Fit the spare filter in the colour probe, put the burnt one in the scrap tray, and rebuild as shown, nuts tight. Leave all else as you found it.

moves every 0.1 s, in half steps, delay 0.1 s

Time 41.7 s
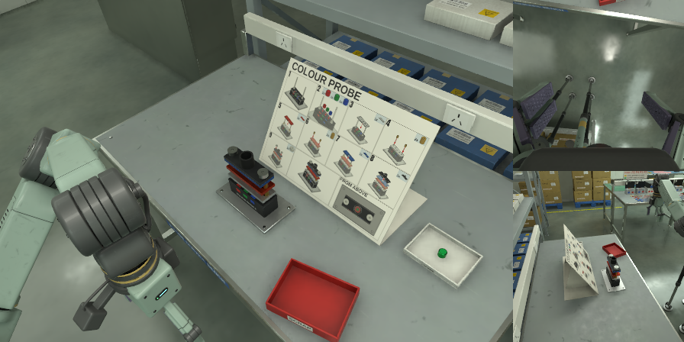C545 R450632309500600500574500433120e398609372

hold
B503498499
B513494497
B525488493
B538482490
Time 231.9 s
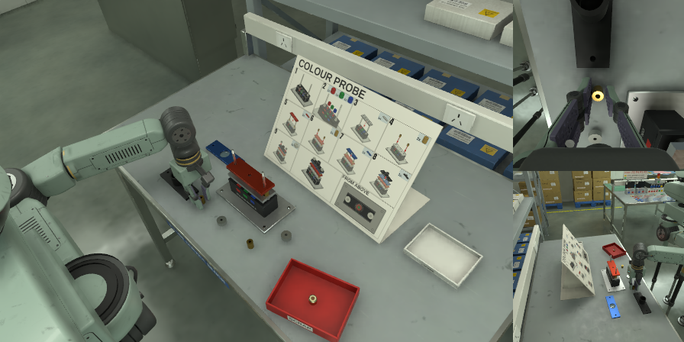C545 R439695420500600500576500565014e358638380

hold
hold
R500500500500500500496
R500500500500500500505
R500484500
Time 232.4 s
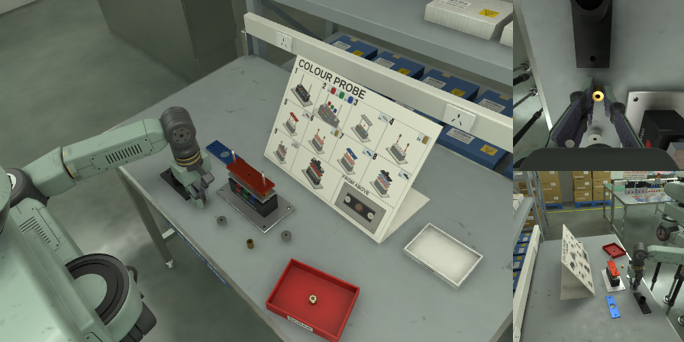C545 R439695420500600500576500565013e358638380

R500456500
R504424501
R511404503
R521394507
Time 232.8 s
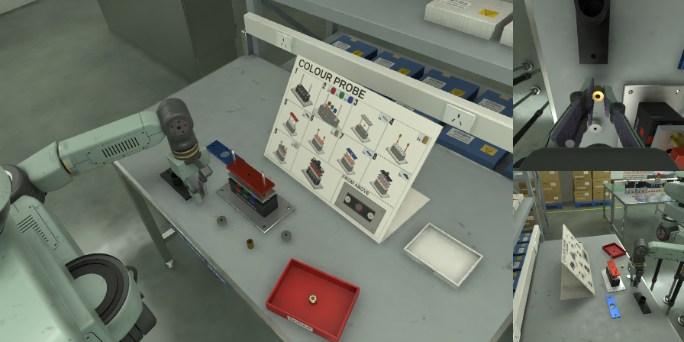C545 R440684420500600500576500565013e360631380

R533398510
R547404515
R560416519
R572430523
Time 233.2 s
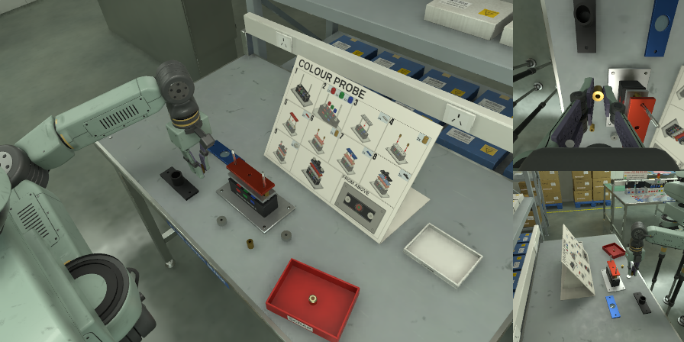C545 R448663422500600500576500565013e370621385

R582446528
R575474523
R555504518
R530518510
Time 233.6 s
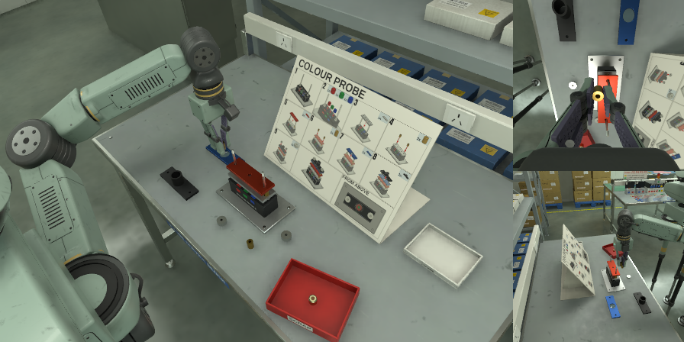C545 R463654427499600499576501565013e385616392

hold
R501504501
hold
hold
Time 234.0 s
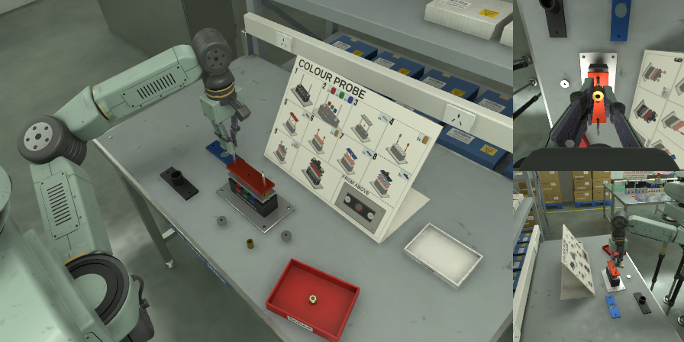C545 R466656428500600500576500565013e385617393

R500502500
R500506500
R500510500
R500512500
R500512500
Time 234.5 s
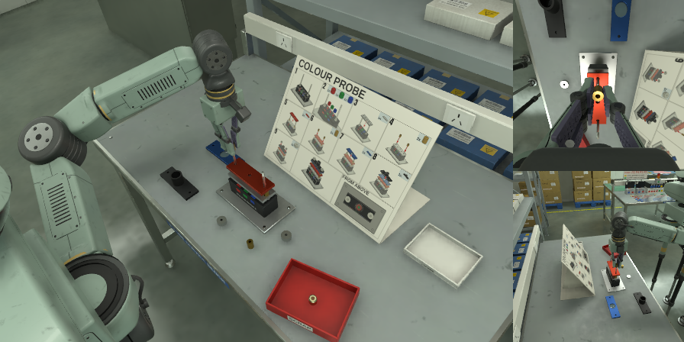C545 R466658428500600500576500565013e385618393

R500512500
R500512500
R500512500e497498497
R500510500
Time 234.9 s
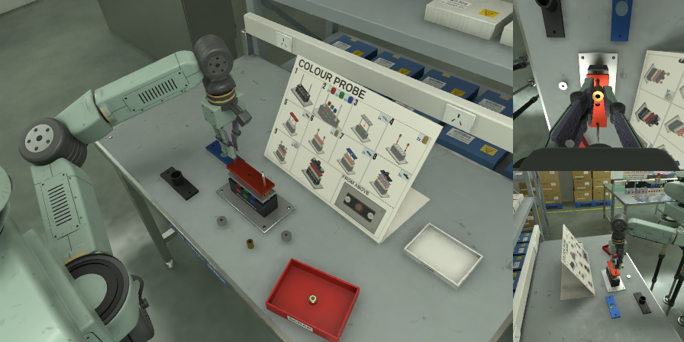C545 R466661428500600500576500565013e385618393

R500506500
hold
hold
R500518500
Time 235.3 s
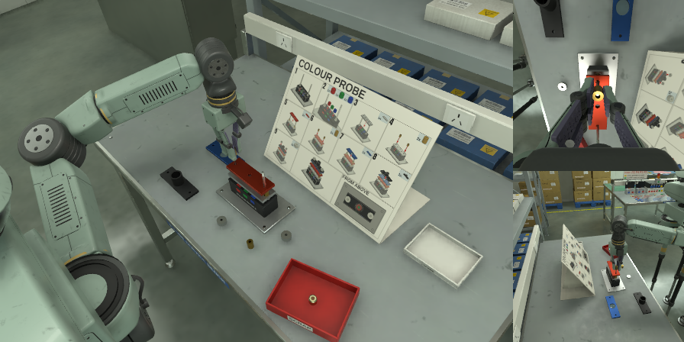C545 R466662428500600500576500565013e384618393

R500536500
R500542500
R500532500
R500518500
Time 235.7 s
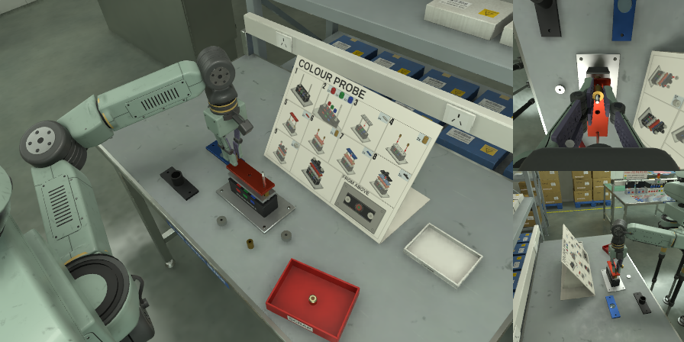C545 R466668428500600500576500565013e383622393

R500508500500500500514
hold
hold
hold
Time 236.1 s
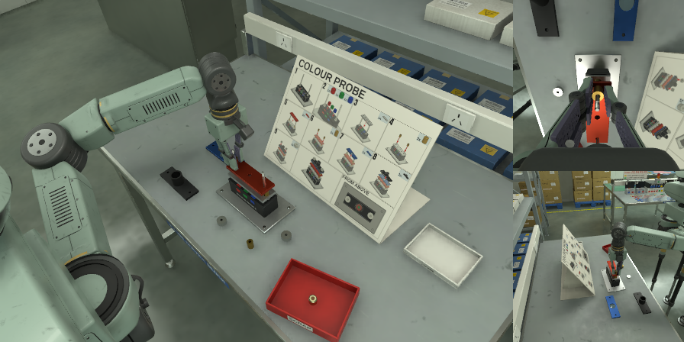C545 R466670428500600500576500565023e383622394

hold
hold
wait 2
R500474500
R499446499
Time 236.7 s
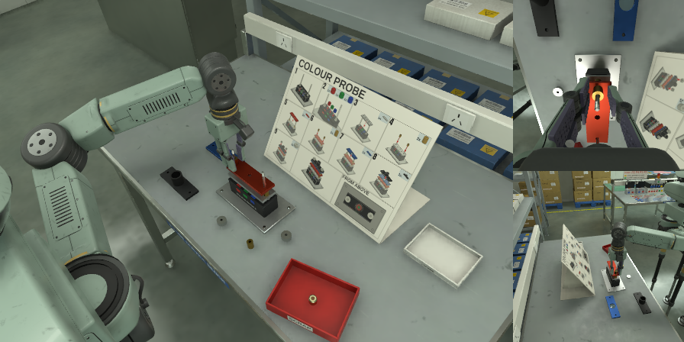C545 R466668428500600500576500566027e383621393

R500424492
R503424480
R508448457
R511486435
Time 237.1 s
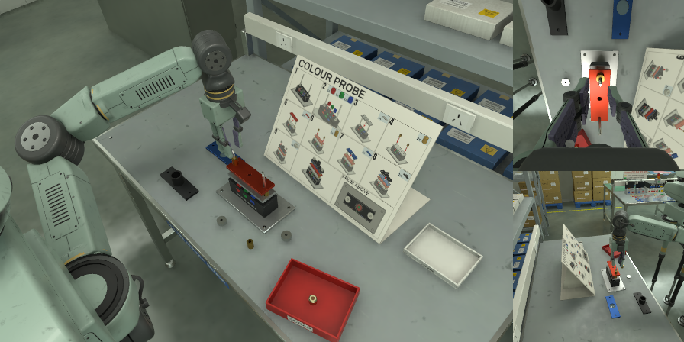C545 R466654424500600500576500566027e385615391

R512520419
R513542412
R511556415
R512562416
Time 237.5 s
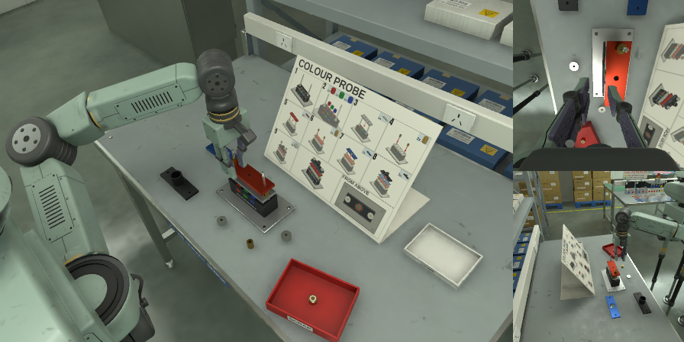C545 R469661407500600501576500566027e381615390

R513566418
R512568422
R511570429
R509566433
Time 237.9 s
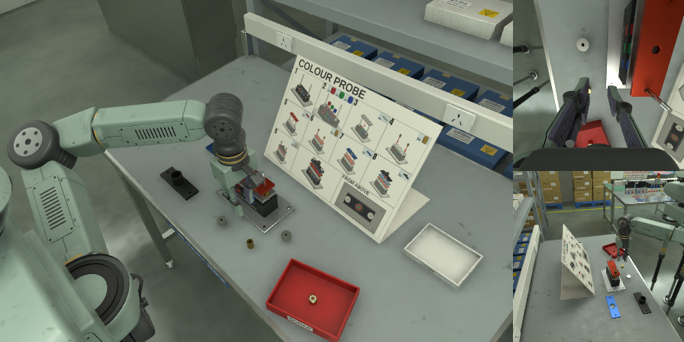C545 R471675390500600500576500566027e381618391

R507556448
R504542465
R503524483
hold
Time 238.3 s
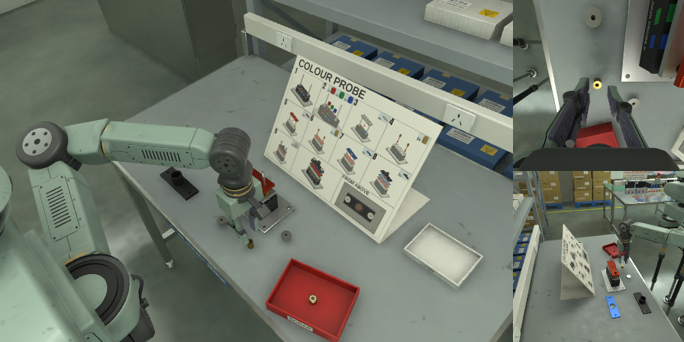C545 R472684382500600500576500566027e383621393

hold
hold
R500524500
R501548499
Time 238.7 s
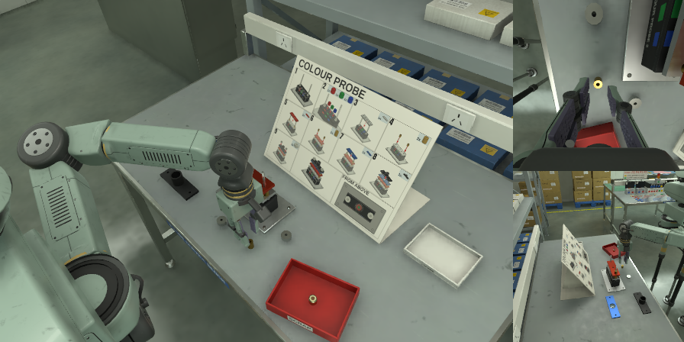C545 R472686382500600500575500566027e383622393

R501552499
R500540500
R499522501
R500508500
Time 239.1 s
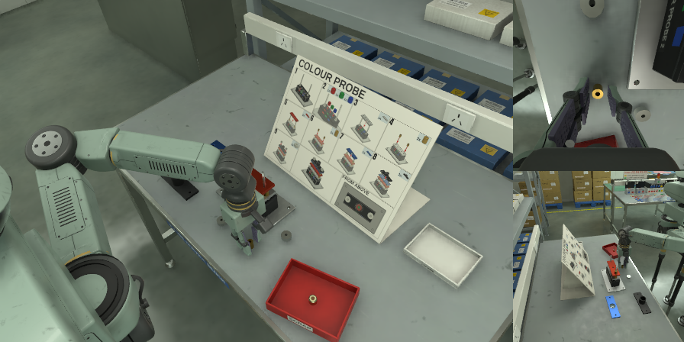C545 R472695382500600500576500565027e383625395

hold
R500500500
R500500500500500500482
hold
R500500500
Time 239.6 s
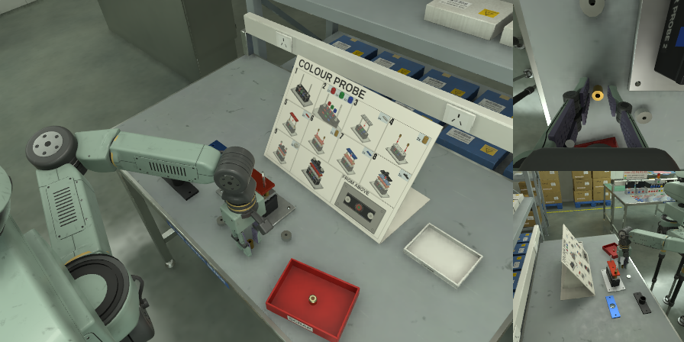C545 R472695382500600500576500565023e383625395

hold
hold
hold
R500496500
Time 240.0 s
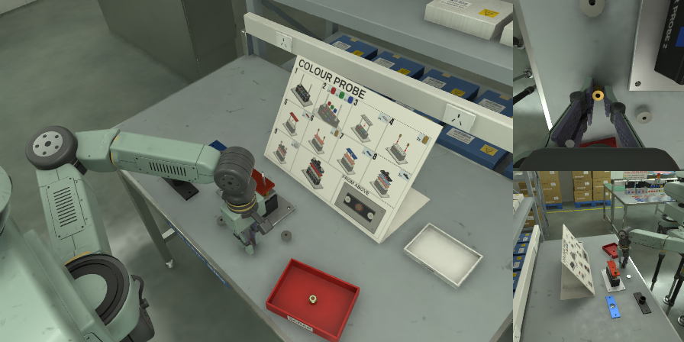C545 R472695382500600500576500566014e383625395

R500470500
R500440503
R503414508
R507400515
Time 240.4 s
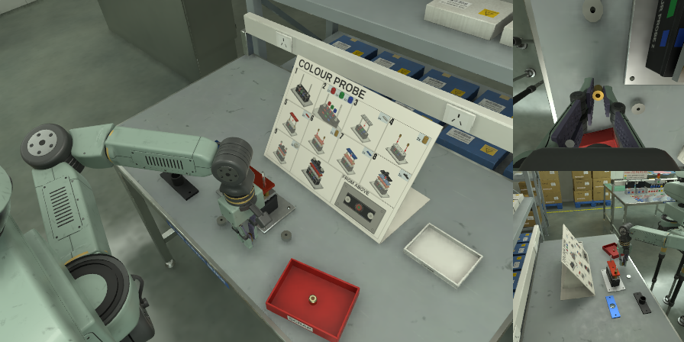C545 R472687382500600500576500566013e383623394

R513396524500500500500
R517400534e518456490
R525406552
R530418563
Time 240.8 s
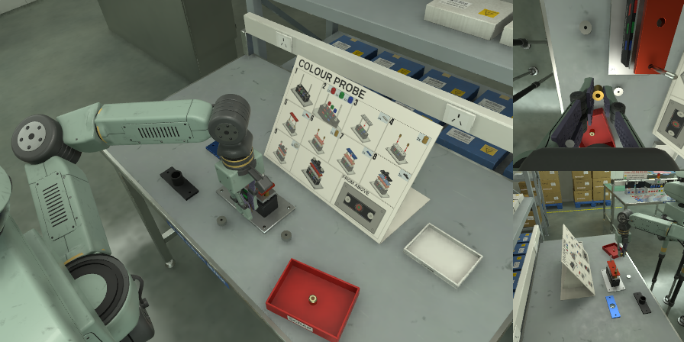C545 R476663390500600500575500566013e386612391

R535436576
R536460577
R530490563
R520512539
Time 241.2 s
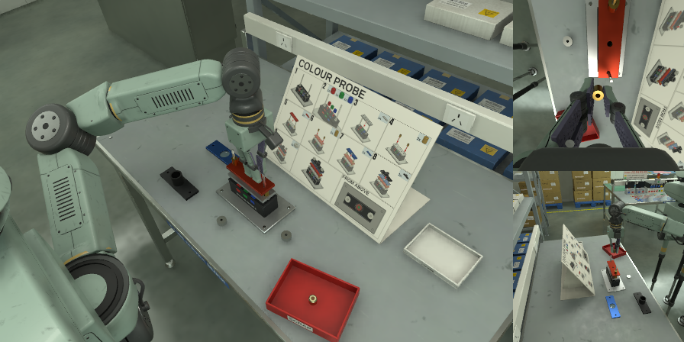C545 R482654403500600499575500566014e393610393

R509516520
hold
hold
hold
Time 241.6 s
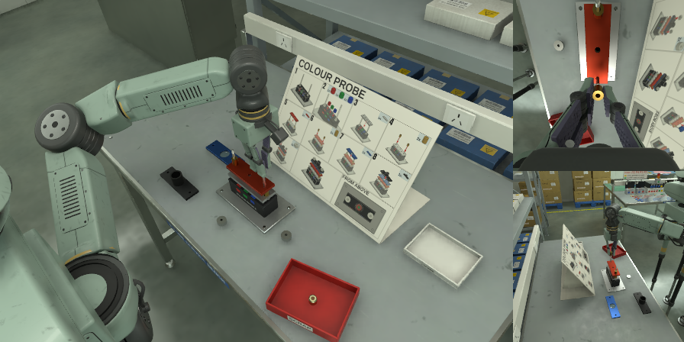C545 R484656407500600500576500566013e396612394

R500502500
R500506497
R500512497
R500512500
R500512500
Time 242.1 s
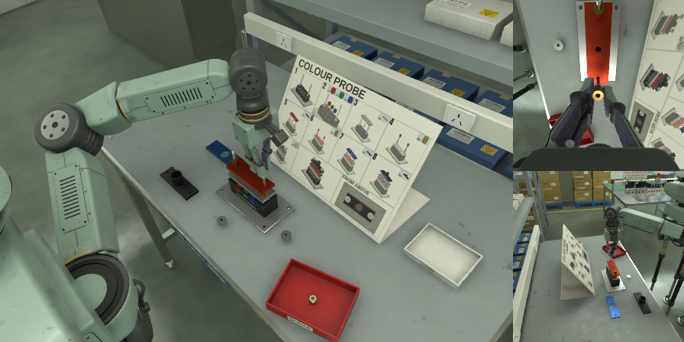C545 R484658407500600500575500566013e396612395

R500512500
R500512500
R500512500
R500510500
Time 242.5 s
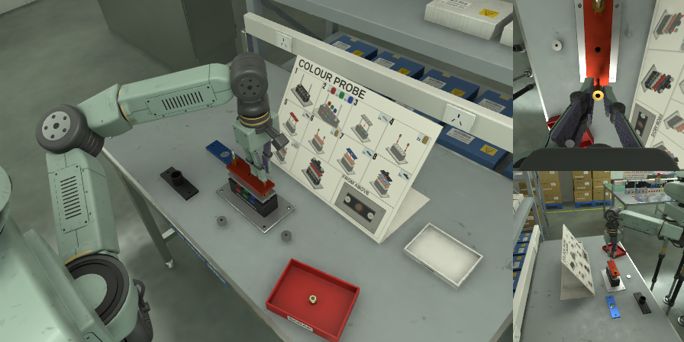C545 R484660407500600500575500566013e395613395

R500506500
hold
hold
R500502500
R500518500
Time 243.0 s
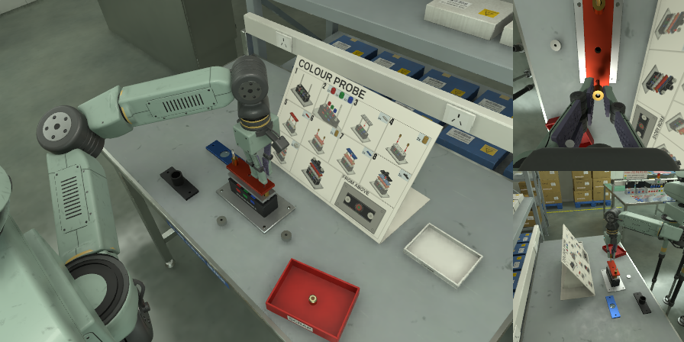C545 R484661407500600500575500566013e395614395

R500536500
R500540500
R500532500
R500518500
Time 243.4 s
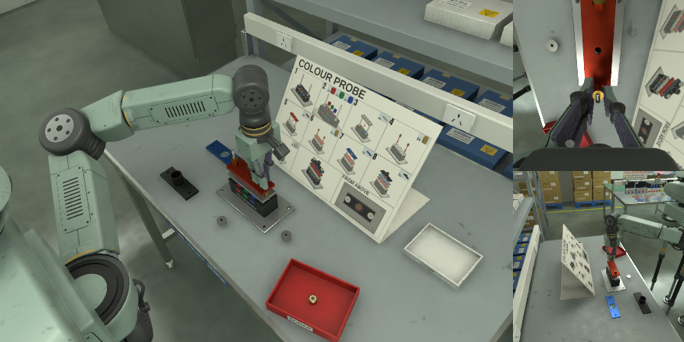C545 R484668407500600500576500566013e395617396

R500508500500500500514
hold
hold
hold
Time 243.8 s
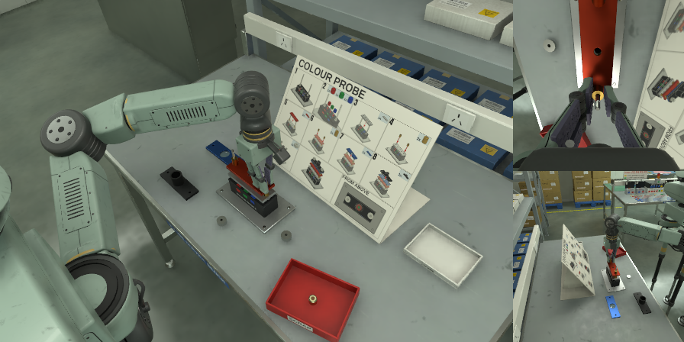C545 R484670407500600500575500566022e395617396

hold
hold
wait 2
R497474503
R493444510500500500528
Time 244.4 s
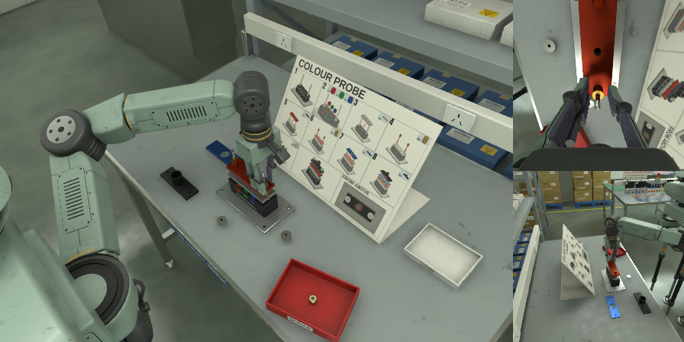C545 R484669407500600500576500566028e395617396

R481428534
R468432558
R457450578
R453470588
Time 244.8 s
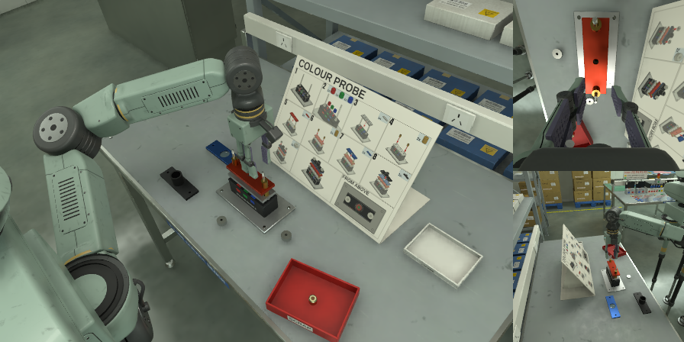C545 R479656415500600500576500566048e393613394

R447490594
R447504594
R449516592
R450526594
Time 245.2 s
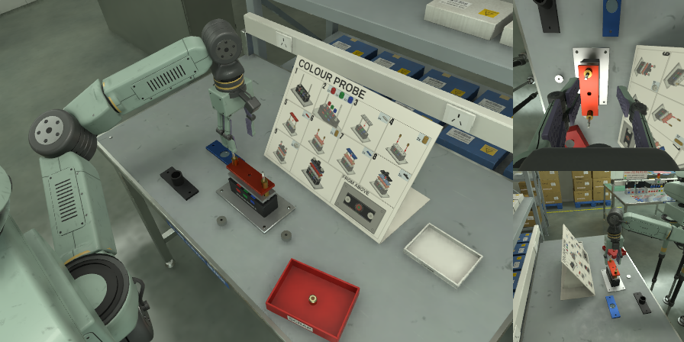C545 R469654434500600499576500566056e391616395

R451540590
R454550584
R458562577
R464572568
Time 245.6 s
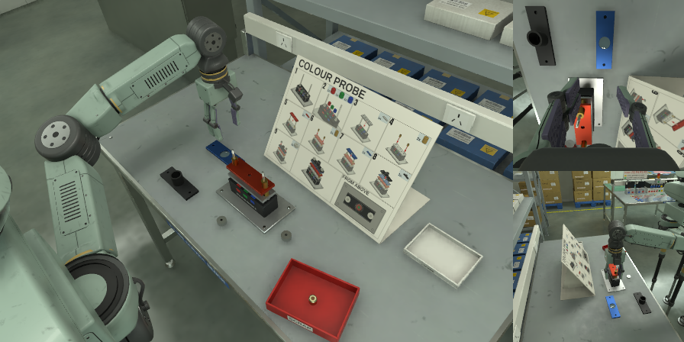C545 R459662452500600499575500566056e391623397

R472584554
R481588540
R489578523
R494560511
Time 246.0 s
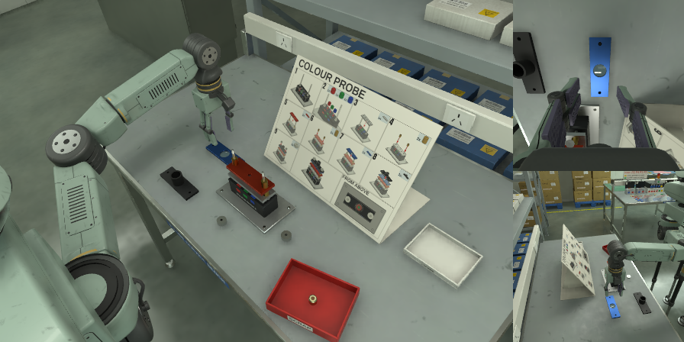C545 R453679462500600499576500566056e390632399

R499532504
hold
hold
R501500499
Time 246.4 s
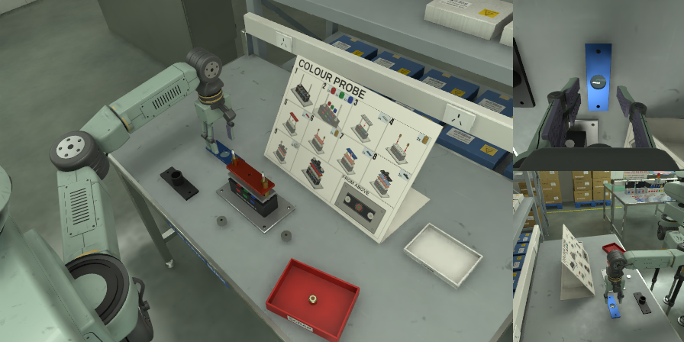C545 R453685463500600500576500566056e390634399

R501504499
R500526500
R499546499
R500554497
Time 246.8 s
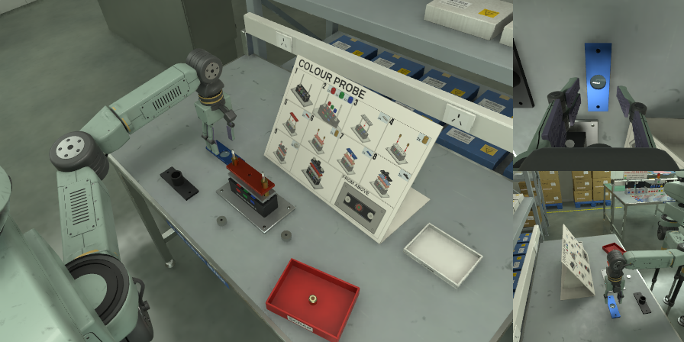C545 R453688463500600500576500566056e389636399

R501542499
R500524500
hold
hold
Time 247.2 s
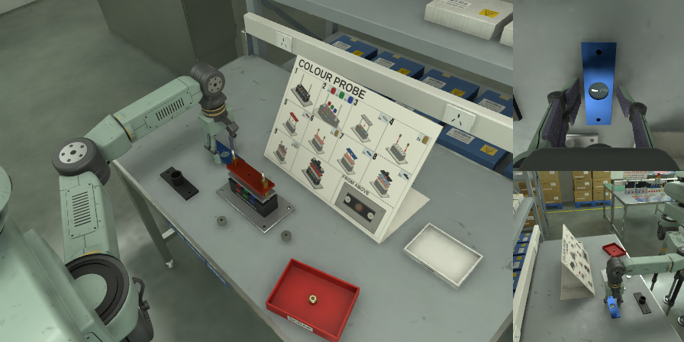C545 R453695463500600500575500566056e388639400

hold
R500498500500500500483
hold
hold
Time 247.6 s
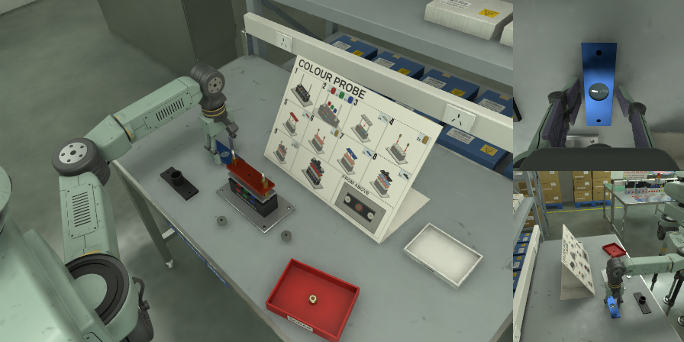C545 R453695463500600500575500566048e388639400

hold
hold
hold
R500502500500500500494
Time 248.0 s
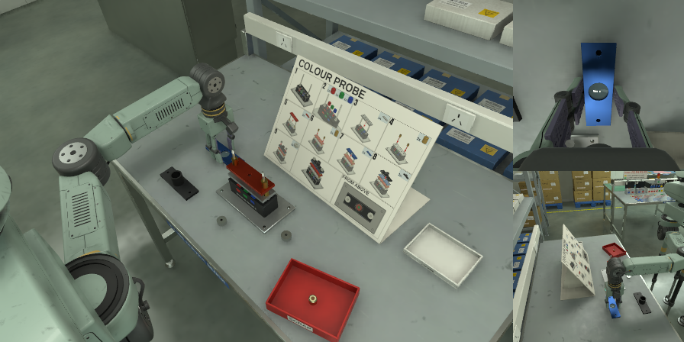C545 R453695463500600500575500566043e388639400

hold
R501484501
R501454501
R501420499
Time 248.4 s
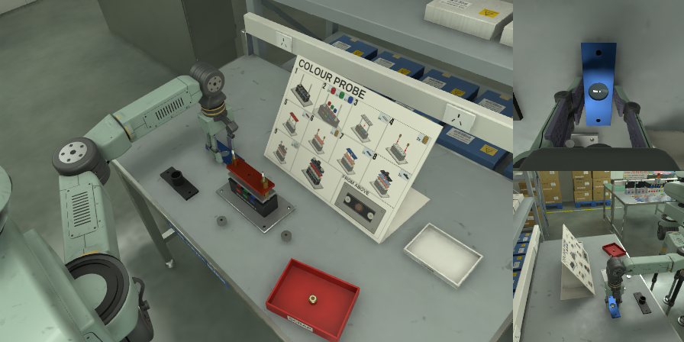C545 R453691463500600500575500566043e389637400

R501396493
R507386487
R512388476
R519394460
